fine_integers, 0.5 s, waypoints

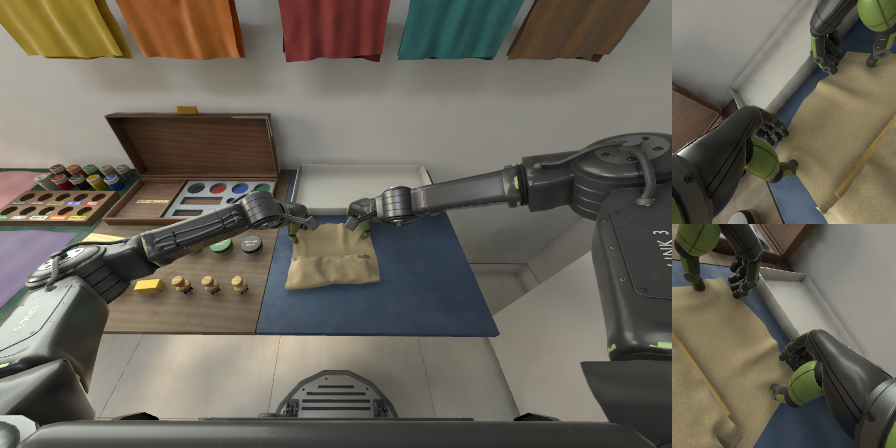R 529 -66 815, 4 0 -100, 88 47 4, 40, tips 15 20 124, 21 74 125, 4 75 125, -12 73 122, -28 75 109. L 514 108 815, 1 1 -100, -96 29 -1, 40, tips 15 -20 124, 21 -75 125, 4 -75 125, -12 -72 122, -28 -75 109. Base. Head 0 49. Camera 99 0 1330, 66 0 -75, 0 -100 0
52897,-6569,81544,15972,26679,355,3985,1532,1983,12396,2094,7421,12515,388,7515,12494,-1248,7264,12171,-2805,7482,10928,51431,10831,81495,-18644,25102,-49,3966,1502,-2000,12431,2071,-7473,12517,402,-7460,12511,-1208,-7246,12195,-2752,-7487,10922,0,0,0,17,8499

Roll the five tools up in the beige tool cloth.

52951,-6604,81268,15990,26658,397,3430,1525,2104,12482,2093,7222,12530,408,7228,12519,-1246,7270,12168,-2785,7477,10928,51420,10864,81009,-18619,25071,-116,1524,1590,-3540,12233,2057,-6556,12407,404,-6810,12408,-1205,-6573,12193,-2757,-6807,10921,18,7,1,22,8495
